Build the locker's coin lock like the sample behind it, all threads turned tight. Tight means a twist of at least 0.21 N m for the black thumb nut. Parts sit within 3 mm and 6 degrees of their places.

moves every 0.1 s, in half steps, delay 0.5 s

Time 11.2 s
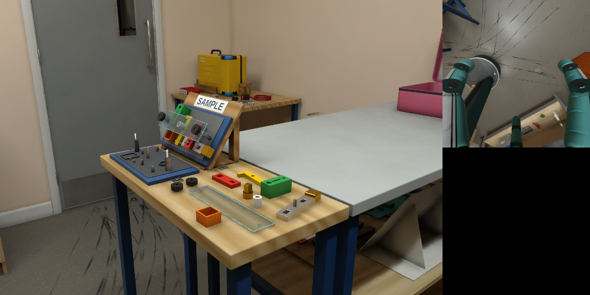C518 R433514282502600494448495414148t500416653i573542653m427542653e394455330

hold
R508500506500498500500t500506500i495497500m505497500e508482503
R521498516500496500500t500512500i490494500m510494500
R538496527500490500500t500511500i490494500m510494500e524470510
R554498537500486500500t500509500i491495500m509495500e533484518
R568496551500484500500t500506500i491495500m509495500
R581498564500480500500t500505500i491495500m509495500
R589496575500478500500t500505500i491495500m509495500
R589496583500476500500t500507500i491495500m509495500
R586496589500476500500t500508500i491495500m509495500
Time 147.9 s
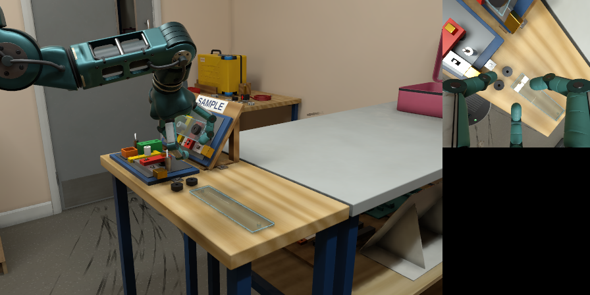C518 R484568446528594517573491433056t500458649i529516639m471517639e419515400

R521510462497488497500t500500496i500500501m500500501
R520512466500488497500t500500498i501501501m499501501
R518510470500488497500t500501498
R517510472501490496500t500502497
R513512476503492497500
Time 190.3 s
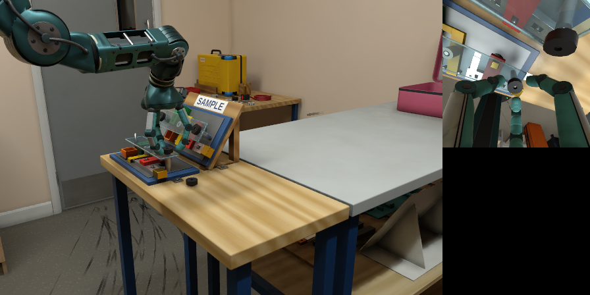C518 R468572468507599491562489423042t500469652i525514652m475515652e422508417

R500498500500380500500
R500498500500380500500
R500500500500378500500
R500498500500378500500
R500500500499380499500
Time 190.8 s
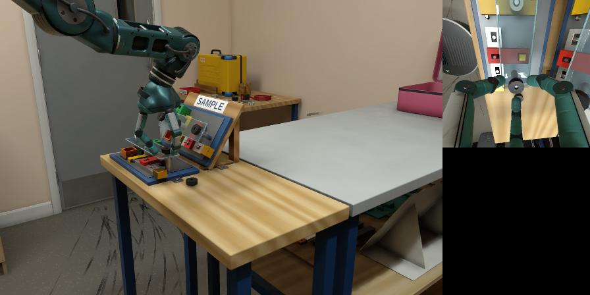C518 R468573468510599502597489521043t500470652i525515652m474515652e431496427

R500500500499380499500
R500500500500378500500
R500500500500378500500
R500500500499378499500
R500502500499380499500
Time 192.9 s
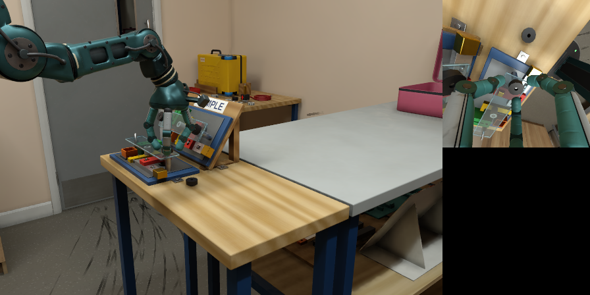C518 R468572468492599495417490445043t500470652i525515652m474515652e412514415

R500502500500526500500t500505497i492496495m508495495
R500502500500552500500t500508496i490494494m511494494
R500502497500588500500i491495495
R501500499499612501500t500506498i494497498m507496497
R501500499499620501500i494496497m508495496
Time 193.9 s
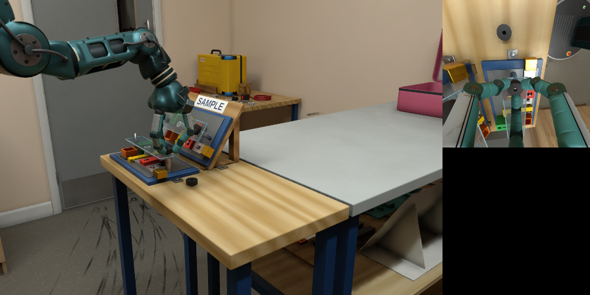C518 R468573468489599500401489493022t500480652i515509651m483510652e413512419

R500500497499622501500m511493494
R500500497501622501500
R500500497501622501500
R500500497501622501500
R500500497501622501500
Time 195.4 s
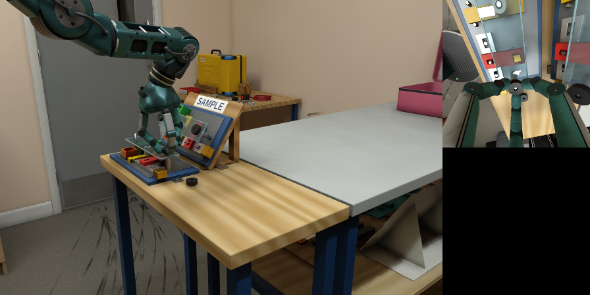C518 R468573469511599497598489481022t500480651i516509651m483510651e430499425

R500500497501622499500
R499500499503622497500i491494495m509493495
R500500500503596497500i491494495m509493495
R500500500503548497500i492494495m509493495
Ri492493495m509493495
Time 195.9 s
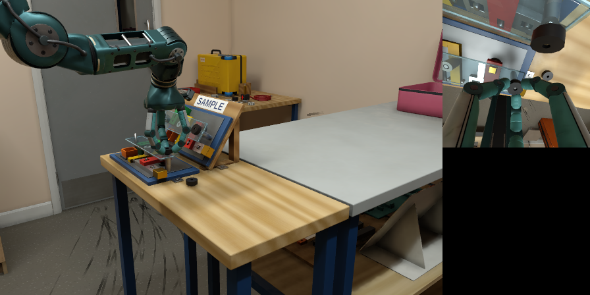C518 R468573468502599489527489404022t500480652i515509651m483510651e421510416

Ri492493495m509493495
R500500500499500499500t500506498i496496498m505495498
Ri496496498m505495498
Ri496496498m505494497
R500500500500498500500t500503499i498498499m503497499
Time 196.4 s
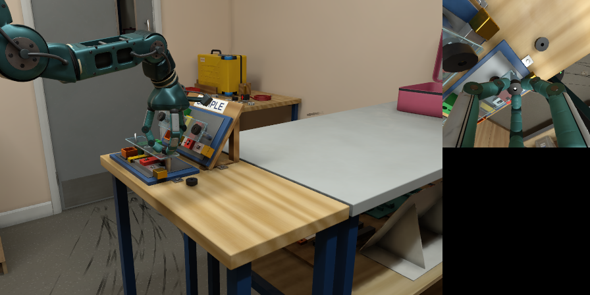C518 R468573468493599492444489418022t500480652i515509651m483510651e414514413

R500500500500496500500t500500499i499500500m501500500
R500500500500488500500t500499500i501500500m499500500
R500498500500474500500t500498500m499501500
R499498501499446501500t500498500i502501499m498501499
R499496501499412501500t500498500i502501500m497502500
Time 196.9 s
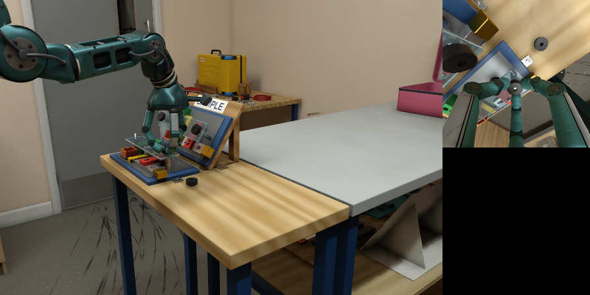C518 R468573468494599491444490418022t500479652i516509651m483510652e413514413

R500496500501388501500t500493500i508505500m494503500
R500498500501380501500t500492500m494503501
R500498500500380500500t500496501i506503501
R500498500500378500500
R500500500501378501500t500501500
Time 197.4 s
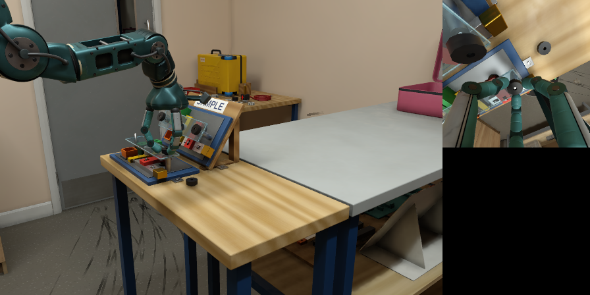C518 R468573468496599490463489408027t500477652i517510652m481511652e414514413

R500500500501380501500
R500500500500378500500
R500500500500378500500
R500498500500380500500
R500498500500380500500
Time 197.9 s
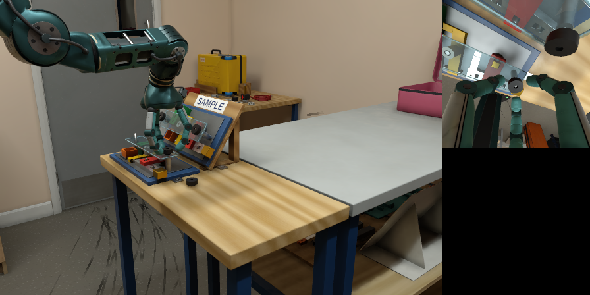C518 R467572468507599491563489423042t500470653i525515652m475514652e423507418

R500498500499380501500
R500500500499378501500
R500500500500378500500
R500500500500378500500
R500500500499380499500
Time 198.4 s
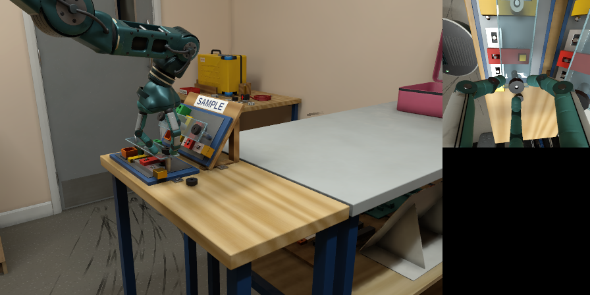C518 R468573468511599501599489510042t500470652i525515652m475514652e431496428

R500500500499380499500
R500500500500380500500
R500500500500378500500
R501500499500378500500
R501500499500380500500
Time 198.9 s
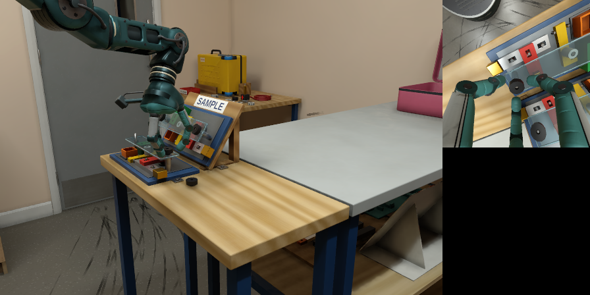C518 R468572468502599511525489596042t500470652i525515652m475514652e428495433

R500500500501380499500
R499500499501380499500
R499500499501380499500
R500500500500378500500
R501500501500406497500
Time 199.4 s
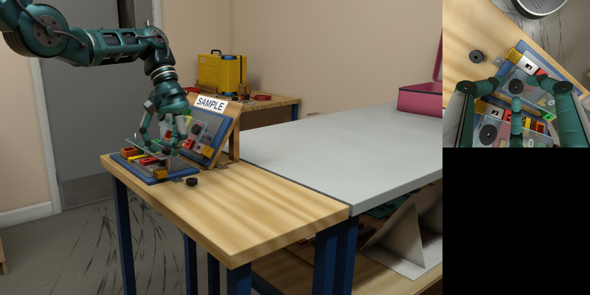C518 R468572468491599507425489566042t500470652i525515652m475514652e417506426

R503500500501452499500
hold
hold
hold
R500500500
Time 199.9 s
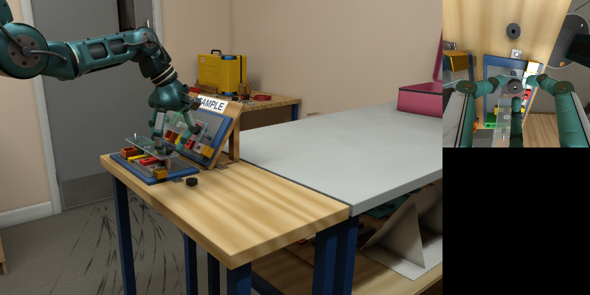C518 R467572468489599496408489463042t500470652i525515652m475514652e412513416

Rt500502500i498499500m502499500
Rt500508500i493496500m507496500
R500502500500502500500t500511500i490494500m510494500
R499504501500506500500t500512500i490494500m510494500
R499504501500510500500t500505498i493496497m507496497
R499504499500522500500t500510494i487492492m515492491
R499504499500538500500t500516491i480488486m522487485
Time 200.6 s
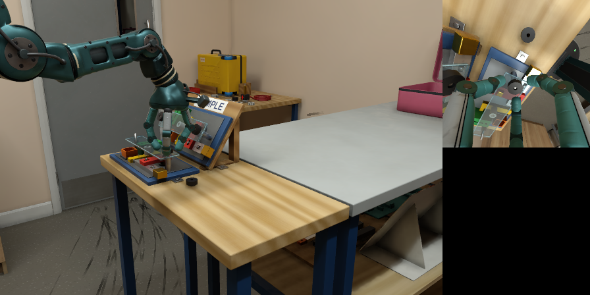C518 R468572468491599494417489445042t500471652i525515652m475514652e412514415

R499502499499568501500t500514493i483490489m519489488
R499500499499596501500t500514493i483490489m520488488
R499500499499610499500t500516492i480489488m523487486
R499500499499614499500t500518490i478487485m525485483
R499500499500614500500t500519489i477487484m527484481
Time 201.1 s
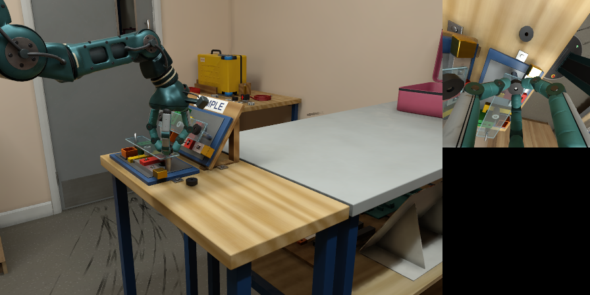C518 R468573468491599495413490452022t500480652i516509652m483510652e412514415

R500500500500614500500t500519490
R500500500499614501500
R500498500499614501500
R500498500500614500500
R501500499500614500500
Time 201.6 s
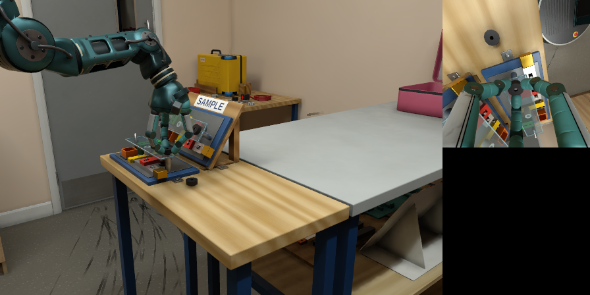C518 R468573468490599504406489532020t500481651i515509651m483510652e414510421

R501498499500614500500
R501498499500614500500
R501500499501614501500
R501498499501614501500
R501498499501614501500
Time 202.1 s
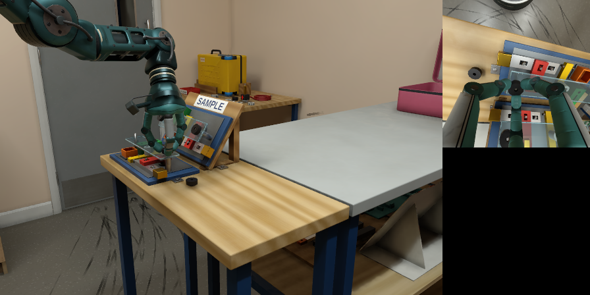C518 R467573468498599511480489597020t500482650i515509651m483510652e423500431

R501498499501616501500
R503498497501616499500
R501498496501608499500
R500498494503572500500
hold
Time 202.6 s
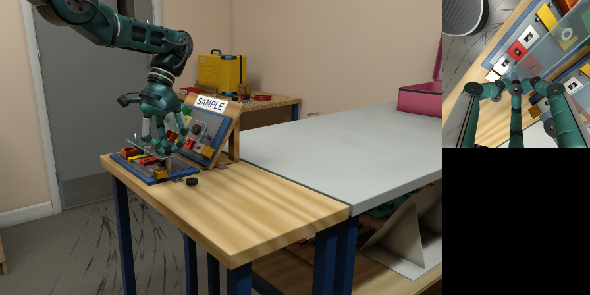C518 R467573469508599507573489568020t500482650i515509651m483510652e431491433

hold
Ri475487484m524486483
Rt500515493i481490489m519489488
Rt500505498i493496497m507496497
Rt500499500i501500500m499500500
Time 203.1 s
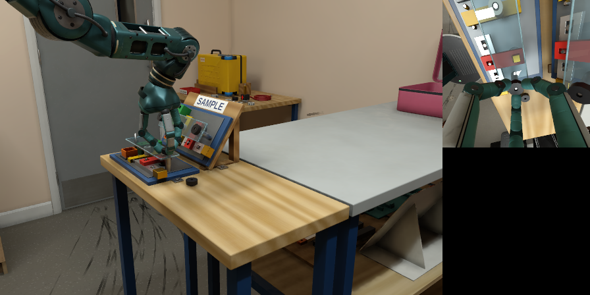C518 R468573468510599497598489485020t500481651i516509651m484509651e430498425

Rt500499500
Rt500498500i501500500m499501500
Rt500498500i500500499m498501500
R500502503t500494500i504502499m493504500
R501502501500502500500t500493501i507504500m492505501
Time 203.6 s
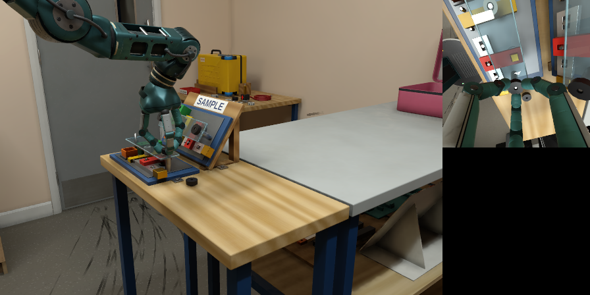C518 R468573468510599498598490483021t500480651i516509651m485509651e430499425

R501500501t500494501i508504501m493504501
Rt500495501i504502501
Rt500495501m498501500
hold
R500498500500498500500t500496501m499501500
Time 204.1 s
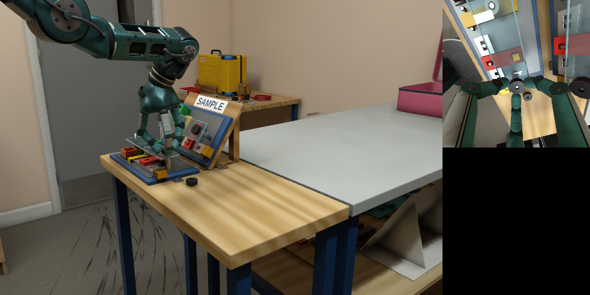C518 R467573468510599498598490482029t500476651i520512651m481511652e430499424

R500496500500494500500
R500496500500486500500
R501496501501470499500t500501500
R500498500500452500500t500502500
R500500500500426500500
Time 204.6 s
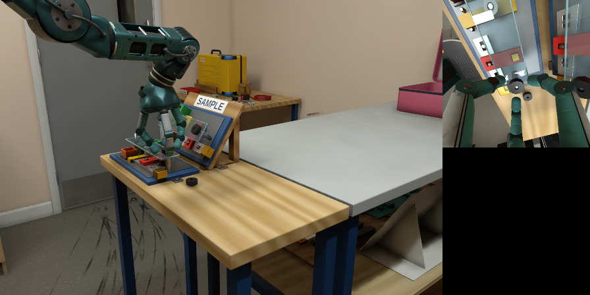C518 R467573468510599498598490481044t500470652i527515652m474515652e430499424

R501500499499404499500
R500498500499394499500
R500498500500392500500
R499500499500390500500
R499500499500390500500
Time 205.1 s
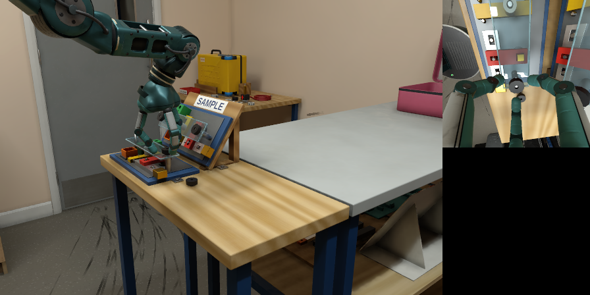C518 R467572468510599501599490509045t500469653i526515652m474515652e431497426

R500500500500390500500
R500498500497398500500
R500490500497434500500
R503480497500474497500
R511478486501488493500
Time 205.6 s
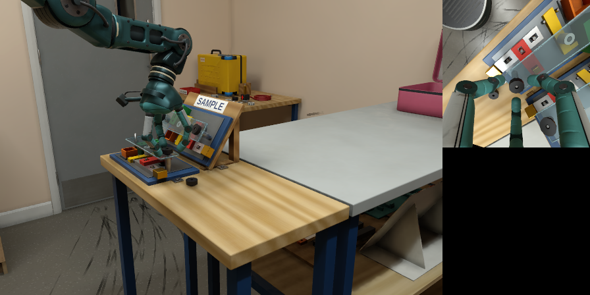C518 R468572468506599510548489587044t500469653i526515652m474515652e430493432

R521482476500484486500
R530488467499472479500
R535496462497460477500
R540504458494452480500
R541510456493450487500
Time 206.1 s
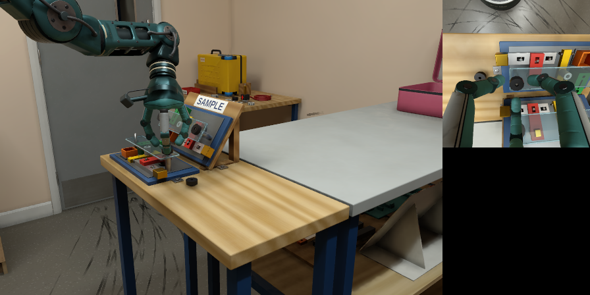C518 R468569468500599511490489599044t500469653i526515652m474515652e424499431

R537520463493452499500
R530528473493456507500
R520530483494462514500
R511528492496468518500
R507526496497476517500
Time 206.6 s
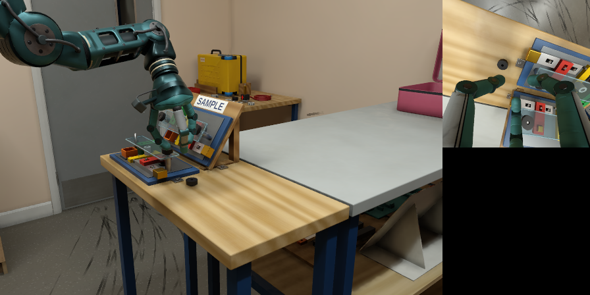C518 R477568458513599510457496590044t500469653i526515652m474515652e417509421

R503524497497482514500
R501520499499488510500
R501516499500494506500
R500510500
R500504500
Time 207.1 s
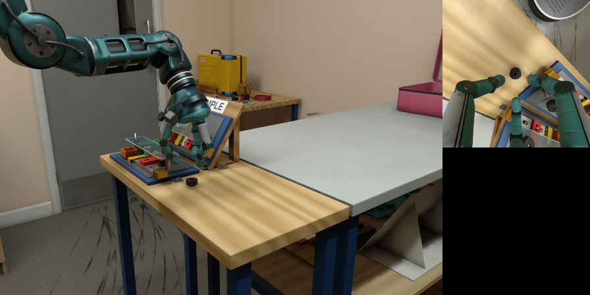C518 R483575452499600508429494570044t500469653i526515652m474515652e420509417

R500502500
hold
hold
hold
R500504500500498500500t500505500i496498500m504498500
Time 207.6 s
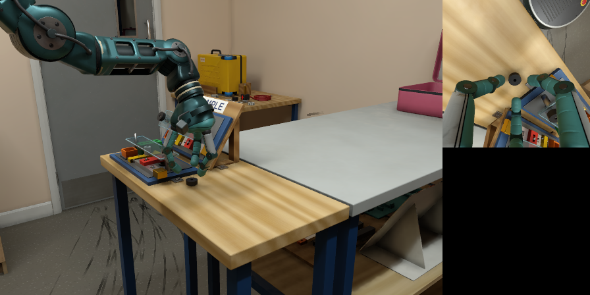C518 R483579452492599507424489564044t500469653i526515652m474515652e424506418

R499510501t500504499i496498499m504497499
R499520501t500502500i499499500m502499500
R499526501t500502500i499499500m502499500
R500526500t500505498i494497498m506497498
R500522500t500501500i499500500m501499500
R500518500i500500501
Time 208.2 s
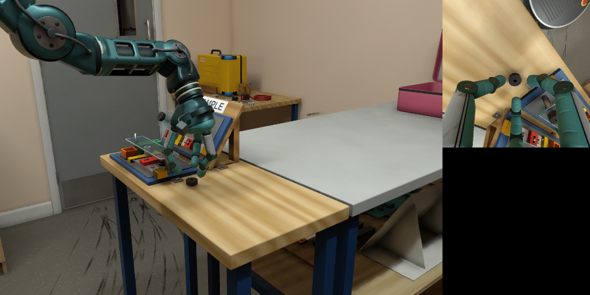C518 R483580452492599507424489564040t500472653i525514652m475514652e424506419

R500512500
hold
hold
Rt500502501i497498500m502499501
Rt500507501i492496500m507496501
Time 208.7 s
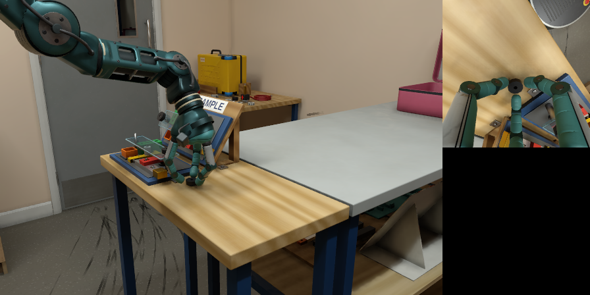C518 R483586452492599507424489564032t500476652i521512651m480512652e426504420

Rt500501500i497498499m502499499
Rt500506498i492496497m508496497
Rt500509496i488493494m511493494
Rt500511496i487492494m513492494
R500498500
